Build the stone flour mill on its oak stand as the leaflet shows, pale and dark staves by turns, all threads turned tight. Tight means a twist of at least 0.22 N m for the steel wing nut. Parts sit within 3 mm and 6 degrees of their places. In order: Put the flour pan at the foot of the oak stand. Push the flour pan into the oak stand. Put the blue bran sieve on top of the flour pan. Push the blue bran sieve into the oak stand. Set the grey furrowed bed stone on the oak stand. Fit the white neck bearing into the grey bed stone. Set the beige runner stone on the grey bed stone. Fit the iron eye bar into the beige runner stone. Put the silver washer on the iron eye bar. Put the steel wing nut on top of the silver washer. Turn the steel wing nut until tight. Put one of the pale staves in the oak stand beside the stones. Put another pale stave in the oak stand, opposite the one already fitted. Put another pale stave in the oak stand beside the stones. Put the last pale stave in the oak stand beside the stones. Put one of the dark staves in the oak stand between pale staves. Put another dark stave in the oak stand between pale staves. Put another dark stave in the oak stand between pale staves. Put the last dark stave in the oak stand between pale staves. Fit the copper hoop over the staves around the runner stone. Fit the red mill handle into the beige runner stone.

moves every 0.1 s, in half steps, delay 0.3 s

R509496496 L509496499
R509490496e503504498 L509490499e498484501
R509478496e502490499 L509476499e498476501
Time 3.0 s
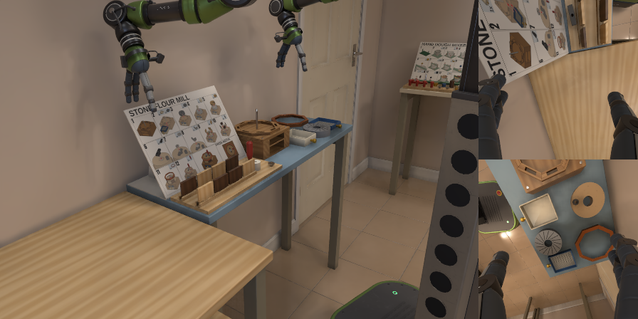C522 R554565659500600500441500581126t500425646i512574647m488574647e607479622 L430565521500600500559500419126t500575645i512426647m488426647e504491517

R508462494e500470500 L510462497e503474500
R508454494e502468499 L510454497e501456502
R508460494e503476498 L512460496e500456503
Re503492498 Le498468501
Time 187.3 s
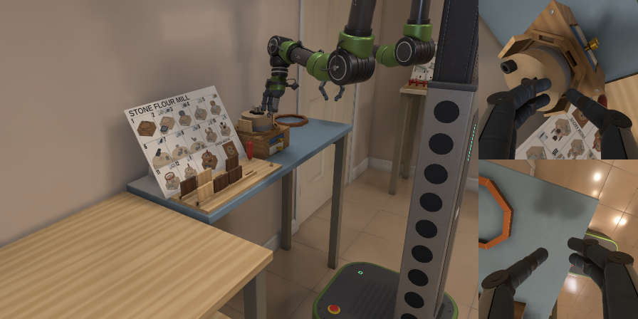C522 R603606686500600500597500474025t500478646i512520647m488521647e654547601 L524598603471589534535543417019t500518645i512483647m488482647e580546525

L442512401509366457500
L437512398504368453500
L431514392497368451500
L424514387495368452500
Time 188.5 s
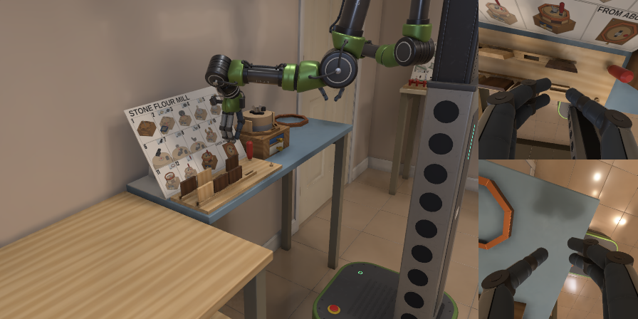C522 R603606686500600500597500474025t500478646i512520647m488521647e654547601 L490606552499600498535502593019t500518645i512483647m488482647e570545519

L413518412500366503500
L428526426500388503500
L447536447500420503500
L471538469500452503500
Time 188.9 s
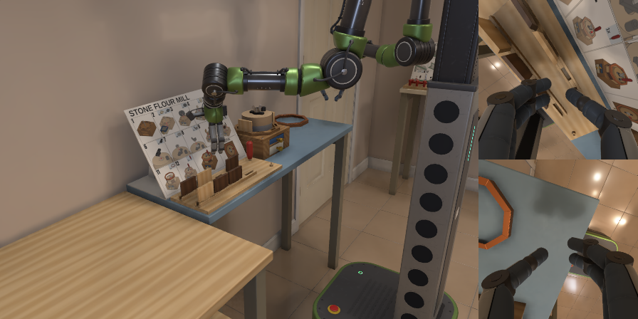C522 R603606686500600500597500474025t500478646i512520647m488521647e654547601 L476609536501600500457501590019t500518645i512483647m488482647e568545517

L487528485
L497512495497492502500
hold
hold
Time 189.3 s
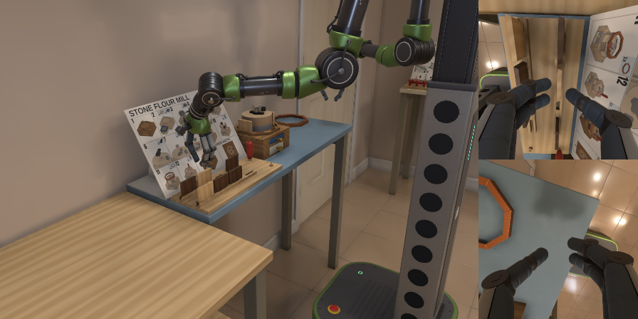C522 R603606686500600501597500474025t500478646i512520647m488521647e654547601 L467614528501600501422500562019t500518645i512483647m488482647e566544517

hold
hold
hold
L503498500
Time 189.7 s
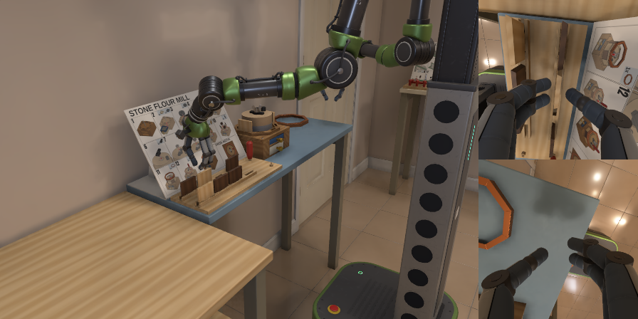C522 R603606686500600501597500474025t500478646i512520647m488521647e654547601 L467615527500600500421501561019t500518645i512483647m488482647e566544517

hold
L504498502
hold
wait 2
L502518499
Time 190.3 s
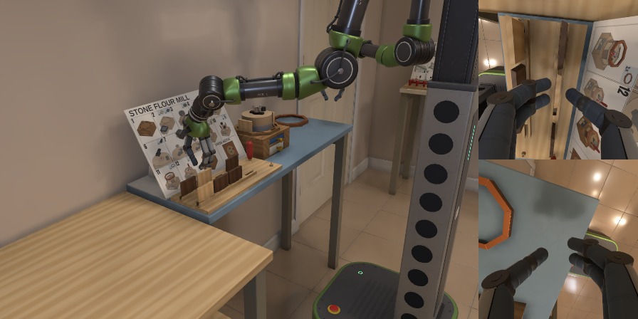C522 R603606686500600501597500474025t500478646i512520647m488521647e654547601 L467615528500600499421501561019t500518645i512483647m488482647e566545517

L502538499501498502500
L502550499
L502548499t500496500i500505500m500505500
L502532499i500506500
Lt500495500i500506500m500506500
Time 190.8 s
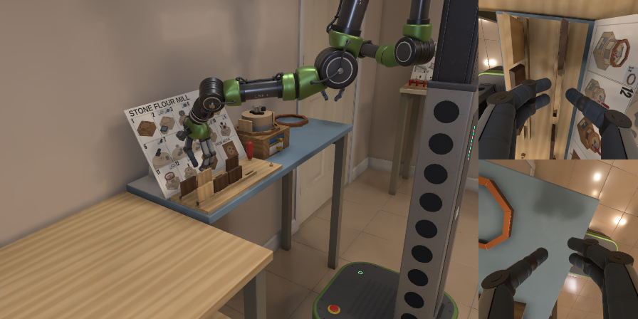C522 R603606686500600501597500474025t500478646i512520647m488521647e654547601 L467619528500600500420500561019t500518645i512483647m488482647e565544517

Lt500495500i500506499m500506499
Lt500495500i500506499m500506499
Lt500498500i500506500m500505500
Lt500498499i500502499m500501499
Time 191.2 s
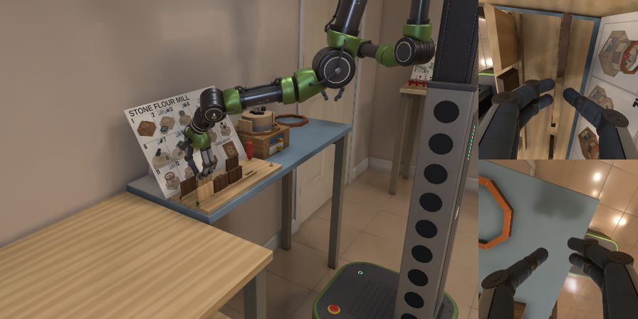C522 R603606686500600501597500474025t500478646i512520647m488521647e654547601 L467624528500600500420500560009t500514645i512488647m488488647e564544517

Lt500494497i500504498m500503498
Lt500490495i500506496m500506497
hold
L501494502i500507497m500507497
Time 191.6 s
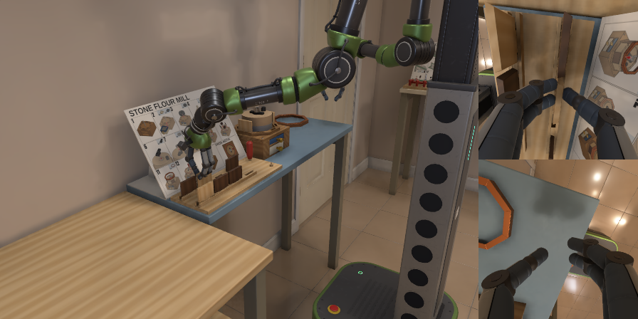C522 R603606686500600501597500474025t500478646i512520647m488521647e654547601 L467624528500600500420500560005t500513646i512491647m488490647e564544517

L501468502
L503438500t500492497
L506404501500506500500
L511388505502520499500
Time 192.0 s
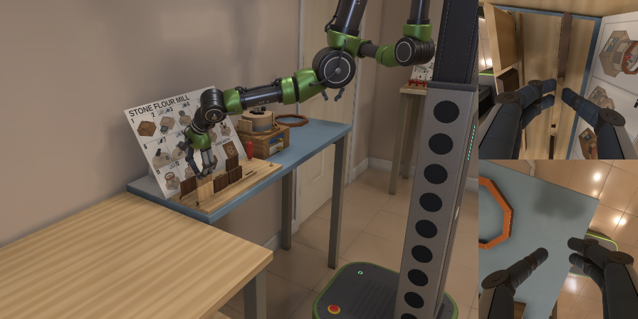C522 R603606686500600501597500474025t500478646i512520647m488521647e654547601 L467624528500600500420500560004t500511645i512491646m488490646e565544517

L529400516502556499500
L548426530500594500500
L562450542501624502500
L565462547501640502500
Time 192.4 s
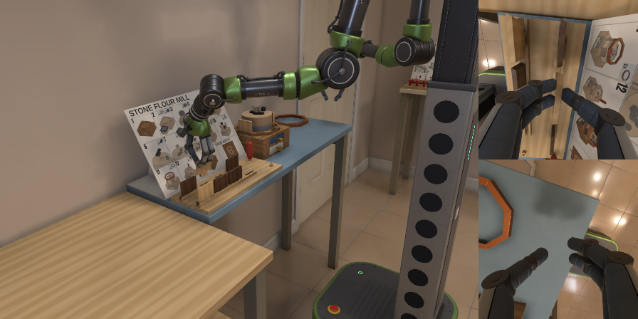C522 R603606686500600501597500474025t500478646i512520647m488521647e654547601 L468609528500600500424500565004t500511645i512491646m488490646e568545517

L569466549501646502500
L570466551501648504500
L576466552499642516500
L578468555498636531500
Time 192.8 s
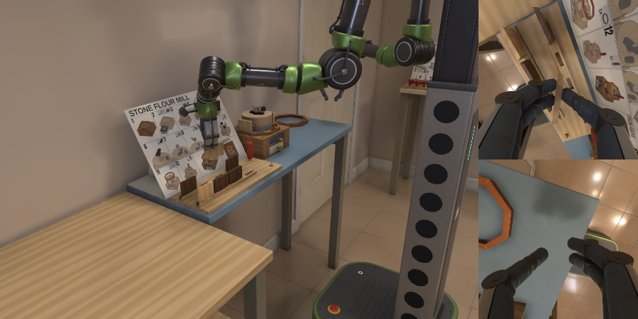C522 R603606686500600501597500474025t500478646i512520647m488521647e654547601 L477601535499600500480500598004t500511645i512491646m488490646e567545517

L581472555493632549500
L578476555490628561500
L574480553484628563500
L565484550478628559500
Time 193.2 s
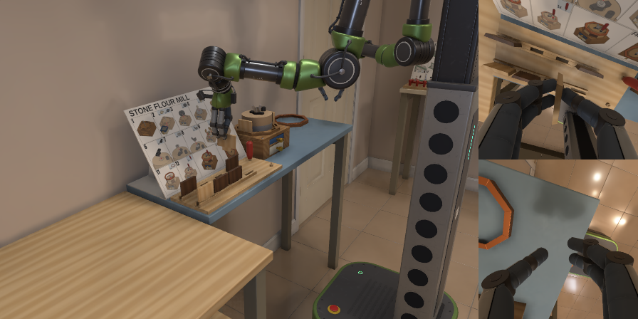C522 R602606686500600501597500474025t500478646i512520647m488521647e654547601 L488596543488599502556505583004t500511645i512491646m488490646e573546518

L555490547471630552500
L549494544465630544500
L543496543458632535500
L541496544454632528500
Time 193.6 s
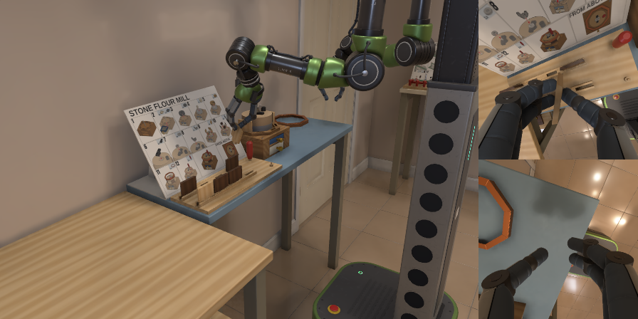C522 R603606686500600500597500474025t500478646i512520647m488521647e654547601 L499592552459590513589537525003t500511645i512491646m488490646e590546516

L541496544450630519500
L541496547446630514500
L539496551443630506500
L538498557441632500500
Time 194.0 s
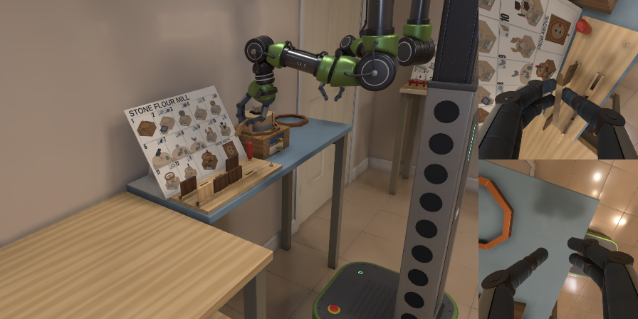C522 R603606686500600500597500474025t500478646i512520647m488521647e654547602 L506592560455586525571551451003t500511645i512491646m488490646e593546512

L541498564440630491500
L541498571440630484500
L543498578446630482500
L542498580452634485500
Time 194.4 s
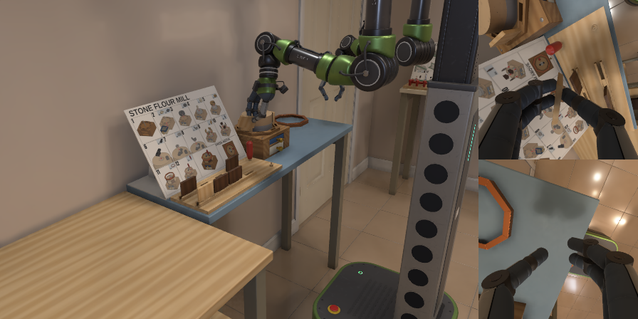C522 R603606686500600501597500474025t500478646i512520647m488521647e654547602 L512591568471593525513529405003t500511645i512491646m488490646e588547514

L541498579467638494500
L541498574480642502500
L539498573489644505500
L537498572493646507500
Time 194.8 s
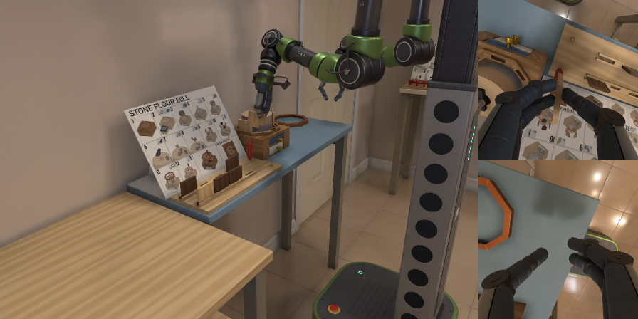C522 R603606686500600500597500474025t500478646i512520647m488521647e654547601 L519592581493599508444502417003t500511645i512491646m488490646e582546521

L535498573496646508500
L532502573497644510500
L530514567499630508500
L525530556499610508500
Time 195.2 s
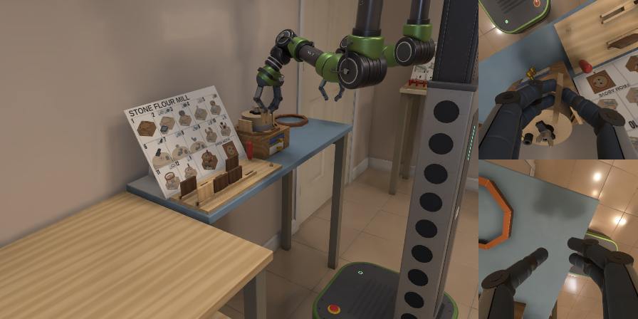C522 R603606686500600500597500474025t500478646i512520647m488521647e654547601 L525591594495600504401496483003t500511645i512491646m488490646e585547518

L518548536501574504500
L510558517
L505546504
L503526498502504499500
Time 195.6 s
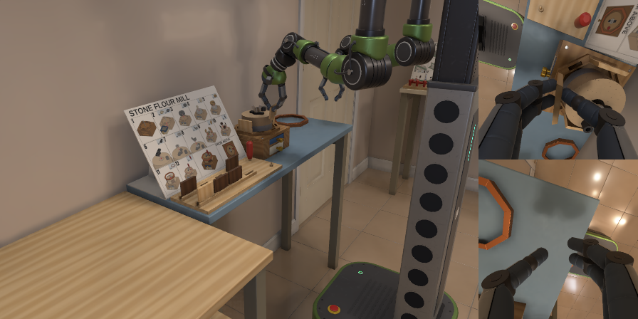C522 R603606686500600500597500474025t500478646i512520647m488521647e654547601 L530594605494600505415492552003t500511645i512491646m488490646e586547515

hold
hold
hold
hold
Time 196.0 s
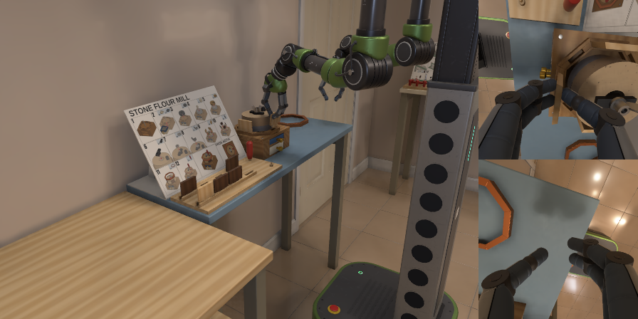C522 R603606686500600500597500474025t500478646i512520647m488521647e654547601 L531601606494600506421492561003t500511645i512491646m488490646e587547515

L496504501503496500500
L491510501503494500500
L491512501
L494512499
L499510498
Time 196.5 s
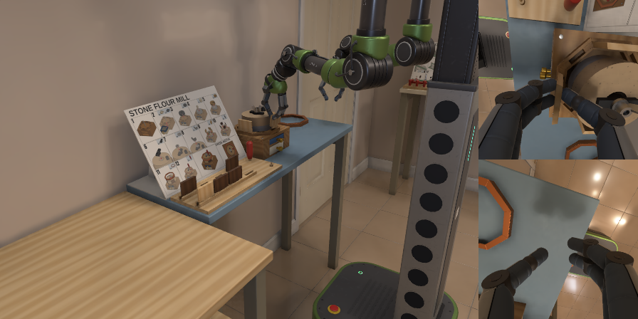C522 R603606686500600500597500474025t500478646i512520647m488521647e654547601 L530602606494600507421491560003t500511645i512491646m488490646e587547515

L500510497
hold
hold
hold
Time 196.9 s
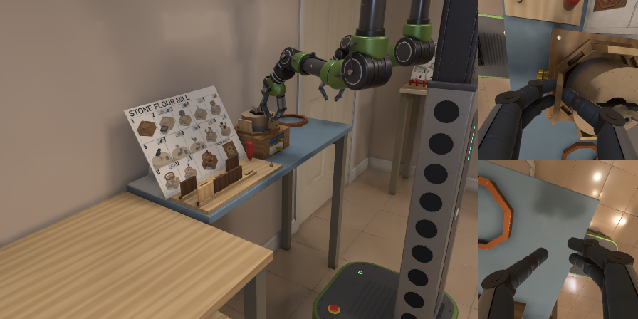C522 R603606686500600500597500474025t500478646i512520647m488521647e654547601 L529604606494600507420491559003t500511645i512491646m488490646e586547515

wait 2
Lt500494498i500506498m500506498
L503498498t500498499i500502499m500502499
L505498497t500501500i500499500m500499500
L504498495t500502500i500498500m500498500
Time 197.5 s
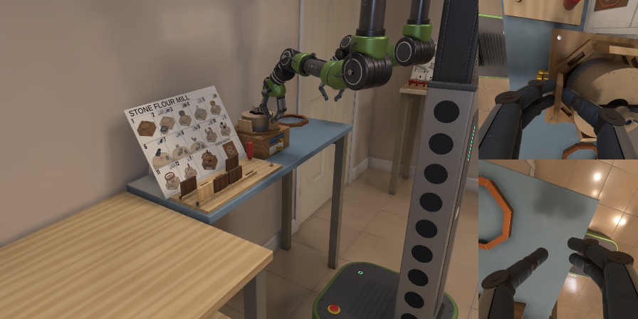C522 R603606686500600500597500474025t500478646i512520647m488521647e654547601 L529605606494600507420491559004t500511645i512491646m488490646e586547515

L502496496t500502500i500498500m500498500
L498492497
L492484499
L487476499500498500500i500498500m500499500
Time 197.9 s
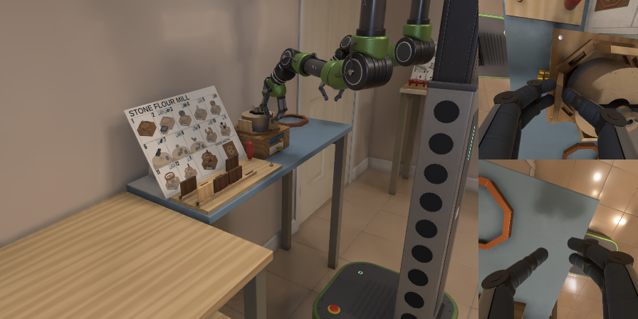C522 R603606686500600500597500474025t500478646i512520647m488521647e654547601 L530604606494600507420491559008t500513645i512489647m488488646e587547515

L483458490500492500500m500499500
L477446475500478497500t500504500i500495500m500495500
L460458437502446496500
L443484399503412493500
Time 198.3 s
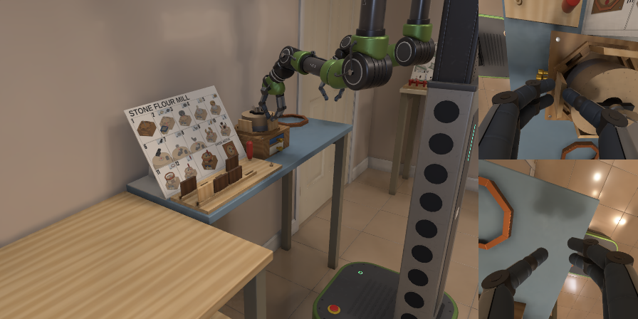C522 R603606686500600500597500474025t500478646i512520647m488521647e654547601 L528601606494600507419491558010t500514645i512487647m488487646e586547515

L428508367503386493500
L421518355503372493500
L418522350504368495500
L418524350504366495500
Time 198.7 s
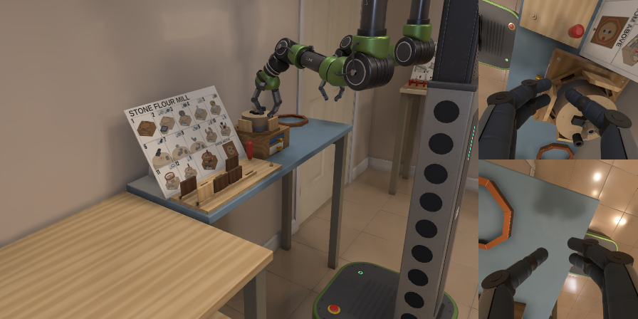C522 R603606686500600500597500474025t500478646i512520647m488521647e654547601 L520597593495600506403494523018t500518645i512483647m488483646e588546513

L418524350502366496500
L418522350502366496500
L419522349502366496500
L419522349502366496500
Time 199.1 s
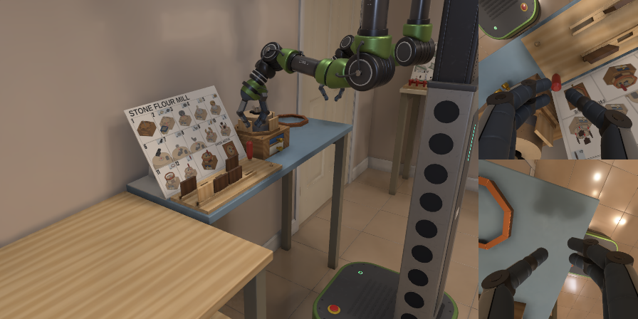C522 R603606686500600500597500474025t500478646i512520647m488521647e654547601 L507600569495600505413498451018t500518645i512483647m488483646e587547515

L418524347501368494500
L418522347501368494500
L418522347502368496500
L419522349500366497500
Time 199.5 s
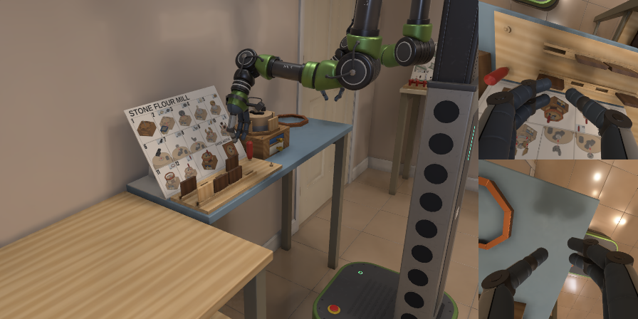C522 R603606686500600500597500474025t500478646i512520647m488521647e654547601 L494604545495600504470502405018t500518645i512483647m488483646e579546520

L420522353500370497500
L426524361499378496500
L442534391500404493500
L463542428499432491500
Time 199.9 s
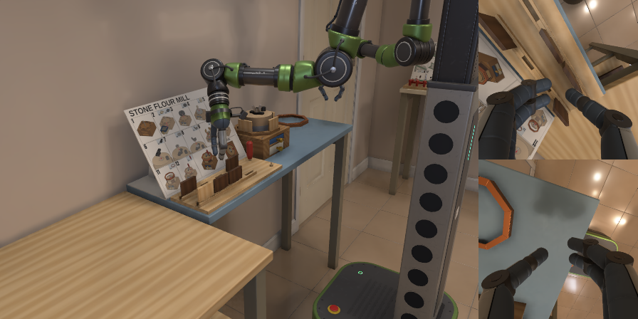C522 R603606686500600500597500474025t500478646i512520647m488521647e654547601 L480608521495600502542504410018t500518645i512483647m488483646e560543521

L483534463499464491500
hold
hold
hold
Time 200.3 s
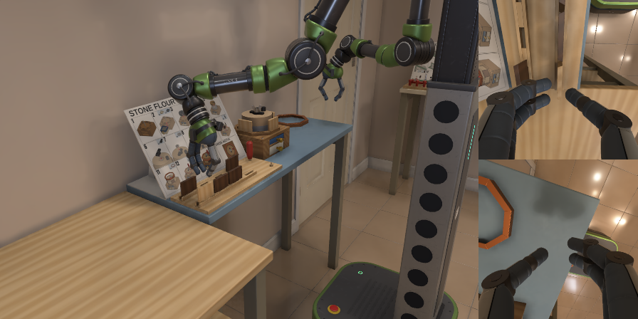C522 R602606685500600501597500474025t500478646i512520647m488521647e654547601 L472615506500600500578501438018t500518645i512483647m488483646e543536517

L503498500
hold
L503510500500498500500
L502526503501496502500
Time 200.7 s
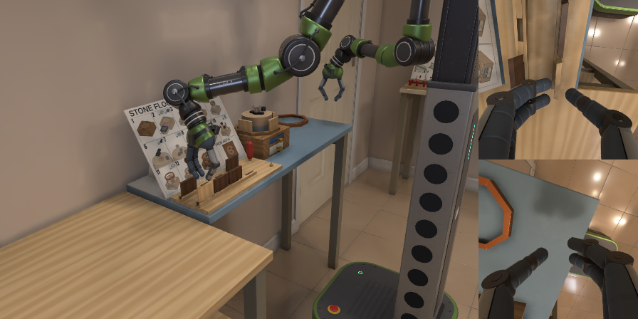C522 R603606686500600501597500474025t500478646i512520647m488521647e654547601 L472615505500600500579500439018t500518645i512483647m488483646e541535517

L502542503
L504546502
L503538500t500496500i500505500m500505500
hold
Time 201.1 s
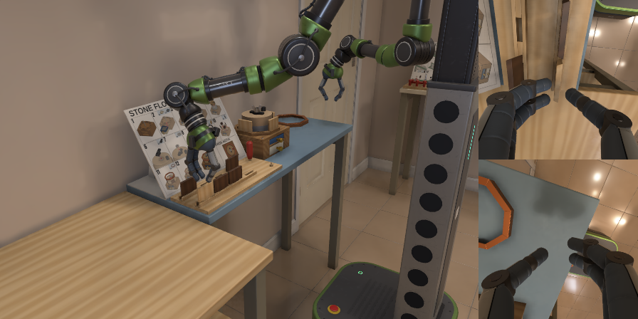C522 R603606685500600501597500474025t500478646i512520647m488521647e654547601 L472619506500600500580500440018t500518645i512483647m488483646e540535517

L502508499i500505500m500505500
Lt500496500i500505500m500505500
Li500505500m500505500
Lt500496501i500505500m500505500
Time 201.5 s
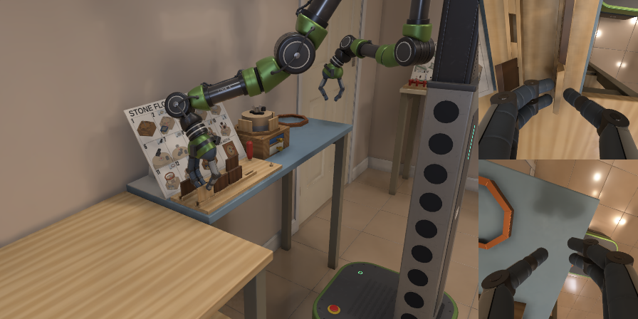C522 R603606686500600501597500474025t500478646i512520647m488521647e654547601 L472624506500600500580500440010t500514645i512487647m488487647e538534517

Lt500501500i500501500m500501500
L503500500t500496498i500503498m500503498
L503500500t500492496i500506497m500505497
Lt500490496i500507497m500507497
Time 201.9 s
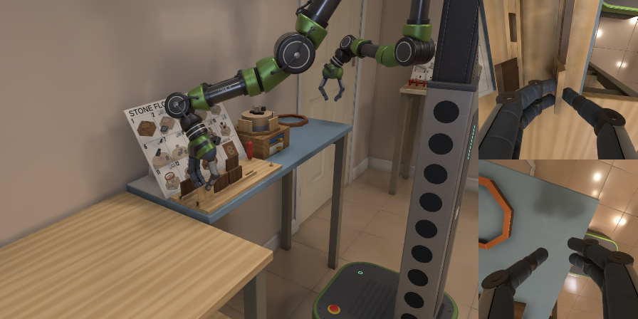C522 R603606686500600501597500474025t500478646i512520647m488521647e654546601 L472624506500600500580500440006t500513646i512490647m488490647e538534517

L502484499500500503500
L503456500499502506500
L503424500499506513500
L505396504501512522500
